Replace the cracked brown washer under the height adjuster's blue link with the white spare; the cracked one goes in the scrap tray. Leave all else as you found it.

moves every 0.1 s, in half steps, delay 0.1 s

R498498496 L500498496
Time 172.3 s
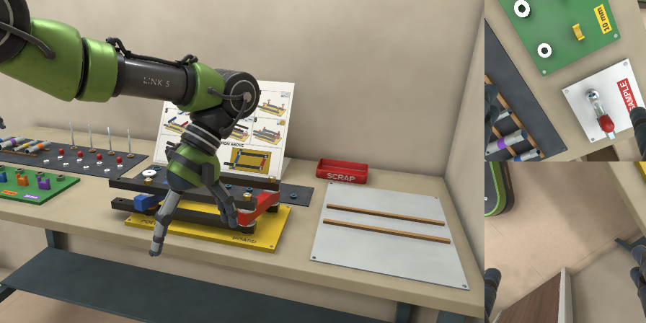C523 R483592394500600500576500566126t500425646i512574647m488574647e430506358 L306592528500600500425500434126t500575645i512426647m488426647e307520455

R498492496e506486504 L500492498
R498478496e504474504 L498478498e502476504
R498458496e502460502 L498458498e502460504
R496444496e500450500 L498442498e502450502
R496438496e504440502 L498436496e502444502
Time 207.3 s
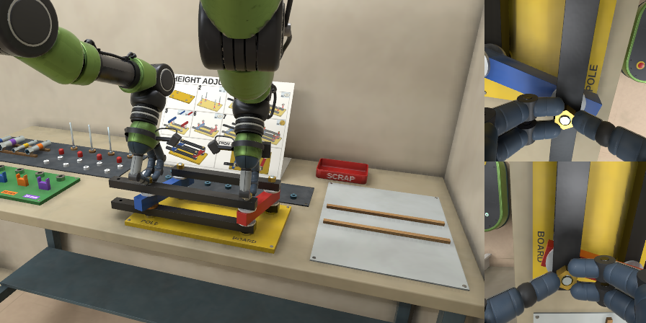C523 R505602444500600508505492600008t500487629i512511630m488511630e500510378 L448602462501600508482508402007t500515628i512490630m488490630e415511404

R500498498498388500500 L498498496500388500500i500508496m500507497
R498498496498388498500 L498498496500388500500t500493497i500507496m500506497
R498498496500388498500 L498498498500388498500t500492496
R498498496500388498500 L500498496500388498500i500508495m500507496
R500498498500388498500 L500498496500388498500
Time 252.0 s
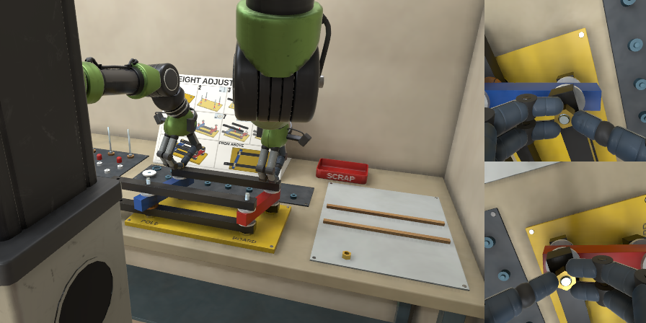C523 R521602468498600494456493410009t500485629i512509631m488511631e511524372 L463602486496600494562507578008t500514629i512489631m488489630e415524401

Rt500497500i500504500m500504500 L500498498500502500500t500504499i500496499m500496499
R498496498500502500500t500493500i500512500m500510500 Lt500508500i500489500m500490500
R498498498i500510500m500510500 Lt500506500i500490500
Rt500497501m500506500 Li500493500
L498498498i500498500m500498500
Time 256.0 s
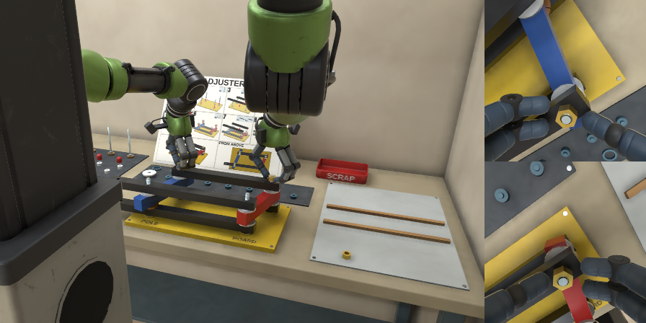C523 R521602468505600494566492425027t500478630i512522631m488522631e515523376 L463602486503600493454507589027t500523629i512478630m488478630e422522406

Rt500505500i500495500m500495500 Lt500496500i500505500
Rt500505500i500495500m500495500 Lt500496500i500505500m500505500
R498500498500502500500t500505500i500495500m500495500 Lt500496500i500505500m500505500
Rt500500499i500495500m500495500 Lt500496500i500505500m500505500
Rt500499500i500495500m500495500 Lt500496500i500505500m500505500
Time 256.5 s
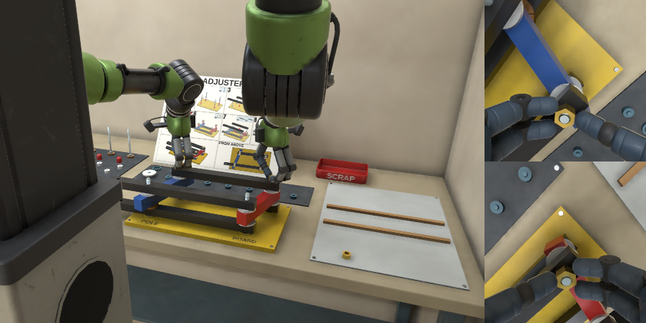C523 R521602468504600494556493417013t500485630i512514631m488514631e514524374 L463602486502600493467507594013t500517629i512486631m488486630e420523404

R500498496i500495500m500495500 Lt500501500i500505500m500505500
Ri500495500m500495500 Lt500501500i500499500m500505500
Ri500495500m500500499 Lt500496498i500502498m500501499
Ri500494499m500501499 Lt500491495i500504497m500503497
Rt500504498i500499498m500497498
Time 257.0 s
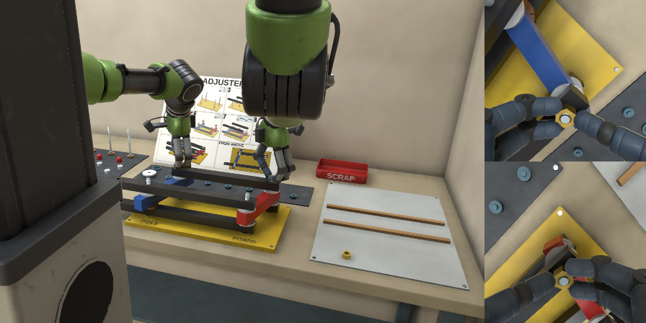C523 R521602468504600494556493417010t500483630i512509631m488510631e514524374 L463602486502600494466507594010t500516629i512488631m488490631e420523404

Rt500508496i500497497m500493497 Lt500493497i500505498
Rt500509495i500496497 Lm500504498
R498498498500498500500 L500498498500498500500
R498498498500488500500t500507496i500495497m500493497 L500498498500488500500
R498498498500474500500 L500498498500472500500
R500498498500446500500 L500498498500444500500
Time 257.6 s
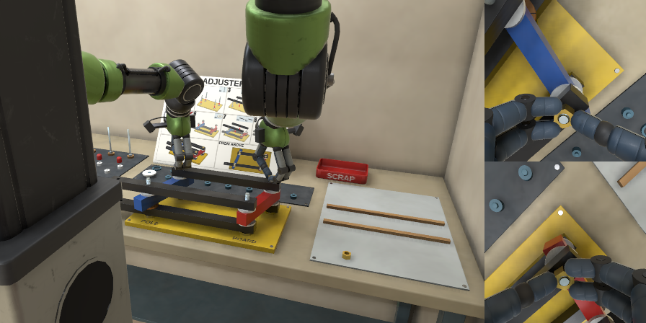C523 R521602468505600494559493419008t500484629i512508631m488510631e514524374 L463602486502600493463507593008t500514629i512488630m488489630e420523404

R500498500500418500500 L500498498500418500500
R500498500500400500500t500508496 L500498498500400500500i500506497m500505497
R498498500500392502500i500494497 L498498498502392500500t500493496i500507497m500506497
R498498498500388502500t500509495i500494496m500492496 L498498498502390502500t500492495i500507496m500507496
R498498498500388502500t500510494i500493496 L498498498500390502500
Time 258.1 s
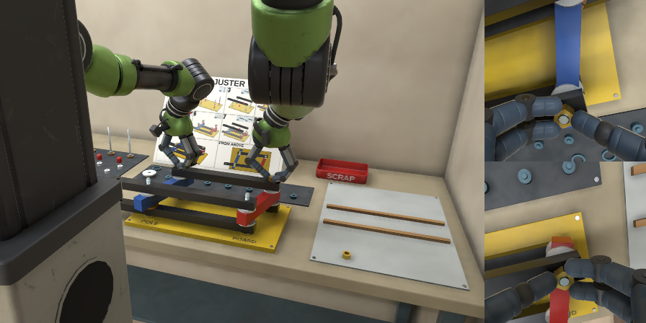C523 R521602468508600498594492467008t500484629i512508631m488510631e516522381 L463602486507600496417508555007t500514628i512489630m488489630e425520410

R498498498500388502500 L498498498500390502500
R498498498500388502500 L498498498500388502500
R498498498498388502500 L498498498500388502500
R496498498498388502500 L498498498498388500500
R498498498498388500500 L498498498498388500500
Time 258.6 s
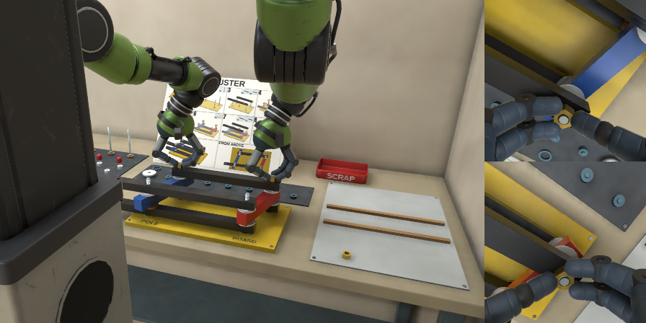C523 R521602468507600504589492545008t500485629i512508630m488510631e518516392 L463602486507600502402507479007t500513628i512489630m488489630e431514420

R498498496498390500500 L498498498498390500500
R498498496498390500500 L496498498500390502500
R498498496498388500500 L498498498500390502500
R498498496498388500500 L498498498498388500500
R498498496498388500500 L498498498498388500500
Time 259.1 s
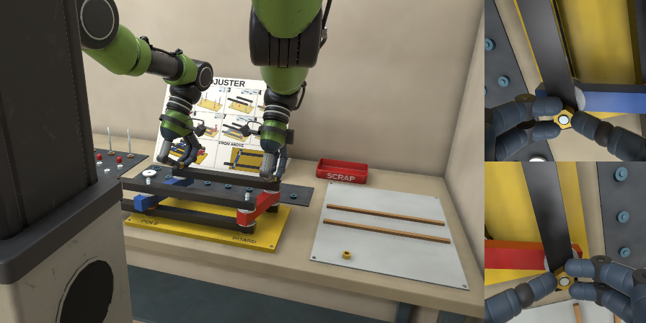C523 R521602469503600508538492592008t500485629i512508630m488510631e516512400 L463602486504600506440508421007t500513628i512489630m488489630e431510428

R498498496498388500500 L498498498498388500500
R498498496498388500500 L498498498500388500500
R500498496498388498500 L498498496500388500500
R500498496498388498500 L498498496500388500500
R500498496498388498500 L498498496498388498500
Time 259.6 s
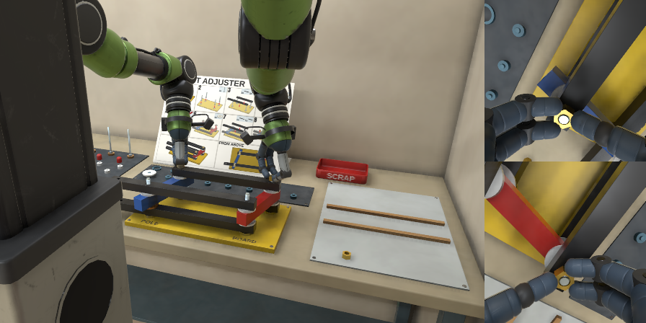C523 R521602468496600507454492588008t500485629i512508631m488510631e512513400 L463602486498600508522508403007t500513628i512489630m488489630e426512427

R500498496498388498500 L498498498498388498500
R500498496500388498500 L500498498500390498500
R500498496500388498500 L500498498500390500500
R502498498500388498500 L500498496500388500500
R502498498500388498500m500491495 L500498496500388500500
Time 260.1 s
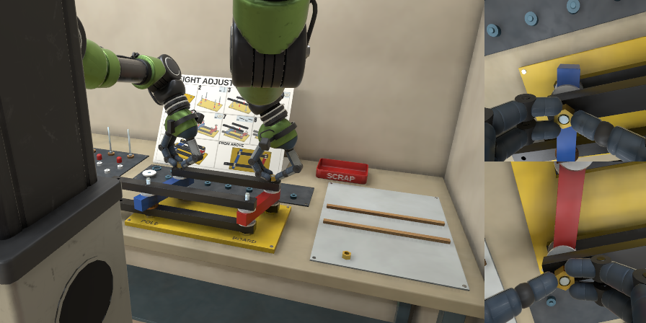C523 R520602468493600502404493529008t500485629i512508631m488510631e509518391 L463602486493600503585507447007t500513628i512489630m488489630e420518418

R502498498500388498500 L500498498502388498500
R502498498502388500500 L500498498502388498500
R502498498502388500500 L500498498502390498500
R502498498502388500500 L500498498502390500500
R500498498502388500500 L500498498502390500500
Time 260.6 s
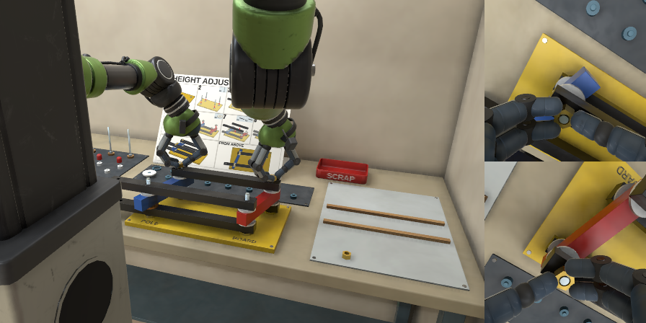C523 R520602468494600495413492452008t500485629i512508631m488510631e509522379 L463602486493600497597508524007t500513628i512489630m488489630e416522407

R500498500504394500500 L500498498502392500500
R502498500504412500500 L500498498502412498500
R502498500504438500500t500507497i500494497m500493497 L500498498502436498500t500494497i500506497m500506496
R502496500t500502499i500498499m500497499 L500496498502468498500t500498499i500502499m500502499
R500496500502490500500t500499500i500501500m500501500 L500494498502490500500t500501500i500499500m500499500
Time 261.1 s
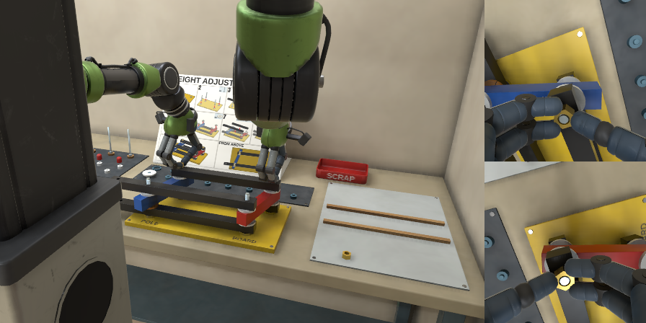C523 R521602468498600493456492411008t500485629i512508631m488510631e511524372 L463602486495600494566508575007t500513628i512489630m488489630e415524401

Rt500498500i500502500m500502500 Lt500502500i500498500m500498500
R498496500502504502500t500497500i500504500m500504500 Lt500503500i500496500m500496500
Rt500496500i500505500m500504500 Lt500504500i500495500m500495500
Rt500492500i500513500m500511500 Lt500508500i500491500m500491500
Rt500495500i500510500m500510500 Lt500506500i500493500
